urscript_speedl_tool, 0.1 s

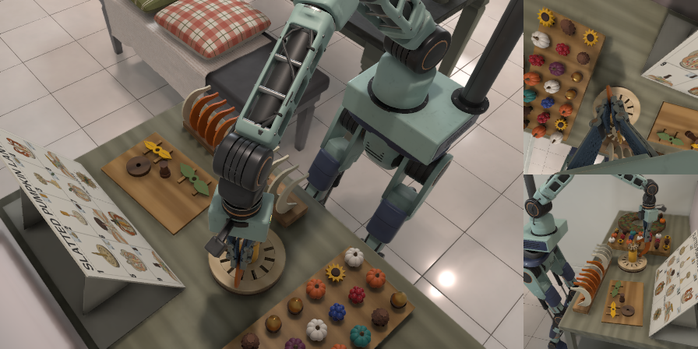R 2 783 408, 0 100 -1, -98 0 20, 4. Base. Camera 939, 4 79 61, 100 -6 0

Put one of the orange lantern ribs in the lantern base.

speedl(in_tool([-0.004, -0.001, 0.010, 0.00, 0.00, 0.00]), a=5)
rq_move(254)
set_base([0.000, 0.000, 0.00])
